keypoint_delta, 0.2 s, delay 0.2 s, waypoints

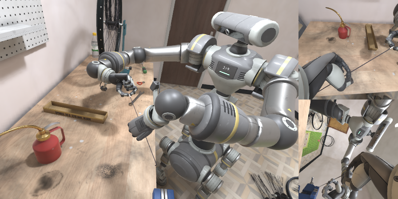R -31 324 517, 42 29 -86, 90 -25 35, 0, tips 14 31 90, 16 45 92, 5 36 58, -9 34 51, -18 34 47. L 22 368 397, 20 74 64, 86 -45 25, 0, tips 14 -33 90, 16 -43 91, 6 -37 57, -8 -34 51, -18 -34 47. Camera 1413, 7 54 84, 99 -13 0

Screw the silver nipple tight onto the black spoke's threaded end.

R498502501508508506492484490t501503498i501497498m500500500r500500500l500500500 L500498502500502498500502498t500498499i500503498m500500500r500500500l500500500
